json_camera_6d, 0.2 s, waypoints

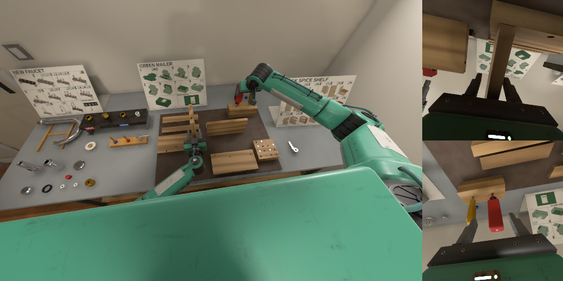R 184 -262 775, -7 -1 100, -99 12 -7, 73. L -94 -46 782, -13 -78 62, -99 12 -6, 50. Base. Head -9 58. Camera 761, 0 -52 -85
{"right": {"position": [0.184, -0.262, 0.775], "rotation": [0.119, 0.993, 0.015, -0.990, 0.120, -0.070], "gripper": 0.073}, "left": {"position": [-0.094, -0.046, 0.782], "rotation": [0.025, 0.619, 0.785, -0.991, 0.121, -0.064], "gripper": 0.050}, "base": [0.000, 0.000, 0.000], "head": [-0.150, 1.015]}

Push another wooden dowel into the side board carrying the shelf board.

{"right": {"position": [0.202, -0.225, 0.762], "rotation": [0.291, 0.956, 0.030, -0.954, 0.293, -0.064], "gripper": 0.033}, "left": {"position": [-0.092, -0.032, 0.770], "rotation": [0.025, 0.620, 0.784, -0.991, 0.121, -0.064], "gripper": 0.050}, "base": [0.000, 0.000, 0.000], "head": [-0.149, 1.015]}
